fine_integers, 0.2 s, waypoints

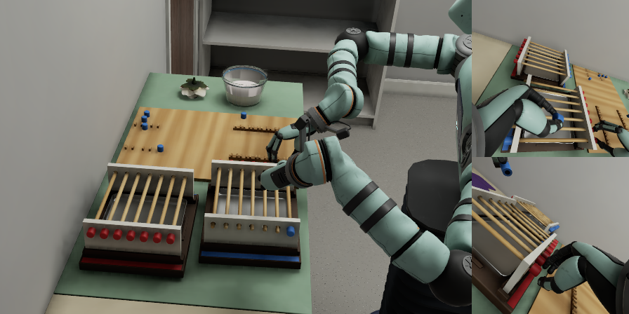R 501 137 89, 17 23 -96, 94 26 23, 14, tips 13 26 105, 20 52 106, 6 53 105. L 485 319 183, 9 -87 -48, -78 -36 52, 5, tips 13 -26 104, 14 -49 105, 6 -38 53. Base. Camera 337 1357 890, 18 -82 -54, -97 -25 4
50072,13662,8856,-18501,-24962,-4611,1410,1272,2576,10464,2011,5230,10555,567,5261,10494,48499,31945,18310,19501,-8691,6321,474,1335,-2594,10402,1377,-4905,10521,577,-3752,5286,0,0,0

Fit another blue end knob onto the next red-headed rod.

50073,13672,8859,-18505,-24970,-4606,1440,1277,2574,10466,2011,5330,10455,565,5267,10492,47641,35011,17481,18423,-7664,6862,0,1379,-3777,10059,1534,-3851,10117,574,-3701,5347,-12,-16,0
